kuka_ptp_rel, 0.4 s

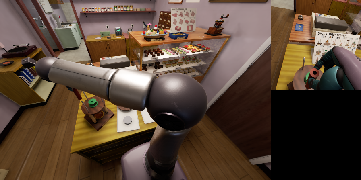R joints -40 8 9 85 -35 58 91, 470 343 441, 15 37 -92, 92 -39 0, 7, tips 15 31 124, 16 62 125, 6 45 63, -10 43 56, -22 42 51. Torso joints 705. Base. Camera 19 131 774, 68 -22 -70, -30 -95 0

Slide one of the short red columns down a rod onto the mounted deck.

PTP_REL {A1 -0.20, A2 0.23, A3 0.03, A4 0.89, A5 -0.60, A6 -0.79, A7 1.02}
GRIP(0.0)
